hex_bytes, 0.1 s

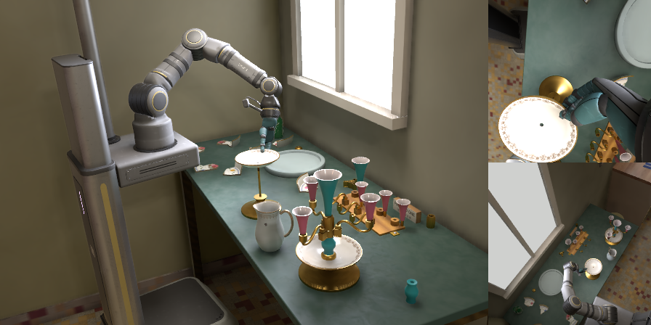R 17 581 1491, -22 44 -87, 11 90 42, 0, tips 13 34 104, 19 43 105, 5 44 105. Base. Camera 761, -3 38 92, 100 7 0

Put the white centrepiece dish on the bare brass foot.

7F881A80A800800800FFF800800800800800800800800800800800800
